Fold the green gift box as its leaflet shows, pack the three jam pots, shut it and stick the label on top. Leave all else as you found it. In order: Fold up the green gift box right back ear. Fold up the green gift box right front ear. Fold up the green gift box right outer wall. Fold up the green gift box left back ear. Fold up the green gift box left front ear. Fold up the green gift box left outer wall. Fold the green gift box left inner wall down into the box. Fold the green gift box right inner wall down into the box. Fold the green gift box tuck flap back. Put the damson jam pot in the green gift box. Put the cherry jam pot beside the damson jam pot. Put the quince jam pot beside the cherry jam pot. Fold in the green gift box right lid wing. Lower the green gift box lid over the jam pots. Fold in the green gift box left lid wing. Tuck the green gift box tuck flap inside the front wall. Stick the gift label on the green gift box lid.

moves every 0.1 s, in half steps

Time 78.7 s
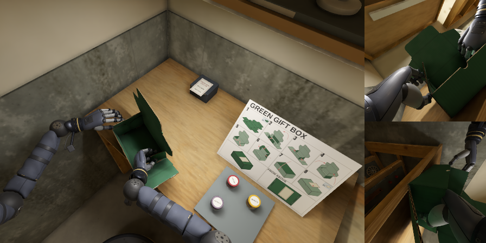C556 R472704341561557554430507571000t516539624i523554626m504550624r488545621l472550609e526661256 L427690375565569531432572483044t516469623i520405627m504416625r488416622l472413609e355679285

R519518507504494493500t495527487r500498499 L506508492498490501500t502498499i500509501
R533518513502490493500 L508510485497482503500i500509501
R547520517502488493500 L508508479495476504500t502497499
R553520522502488493500 L510506478495474504500i501506501
R546518520502490493500t495526488i496478490 L509506483494476502500
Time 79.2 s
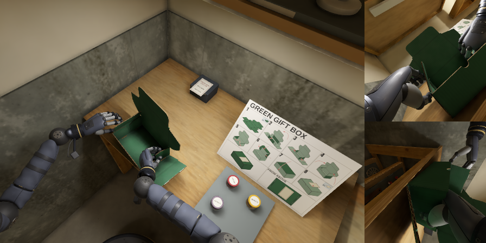C556 R477704344556559558424507565000t515540624i523554626m504551624r488546621l472550609e532657254 L427691372558571540435570470039t518467622i519411628m504416625r488416622l472413609e353682276

R536518516502492493500 L503506491493480498500t499501501m500498500r500498500l500498500e489504472
R524518511t495526488r501495498 L488504510482488489500t499503501
L475502528473498479500i502503500m500499500
L465502544473504473500t499503500i501500500m500498500r500498500l500499500
R514516504 L461508550477506467500t499501500i501498500m500499500r500500499l500501500
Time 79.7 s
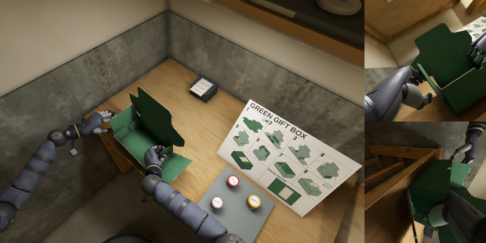C556 R481705345554559560422508562000t514539624i521553626m504551624r487546622l472550609e535655254 L423691375564570532447571453040t517470623i521415628m504414625r488414622l472411609e353681277

L463518549485502465500t500501500i500490499r500499500l500499500
L470528547494500466500t500499500i499488498m500501500r500501500l500501500
L489524539497498476500i499488498
Rt496527487i498480490m501498499r502495497 L505516532498498488500t499500500i500494499m500504500r500504500
L519510530t500502500
